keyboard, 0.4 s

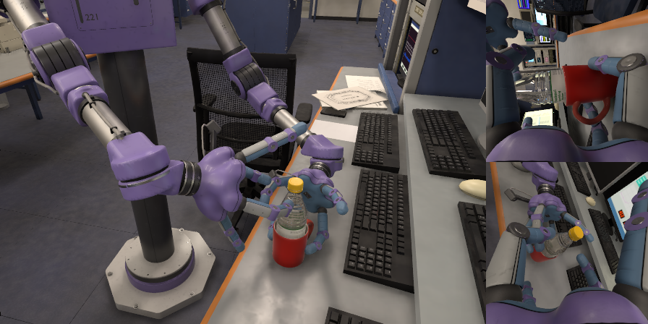R 64 414 535, 83 43 36, 40 0 -92, 68, tips 0 -44 179, 142 0 161, 0 44 179, -146 0 158. L 111 532 553, -46 17 -87, -57 69 44, 186, tips 0 66 177, 89 0 179, 0 -140 161, -63 -1 181. Camera 621, 0 54 84, 100 0 0

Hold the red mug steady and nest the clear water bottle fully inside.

R> a56 r28 s21 q2 L> d14 r1 w4 x3
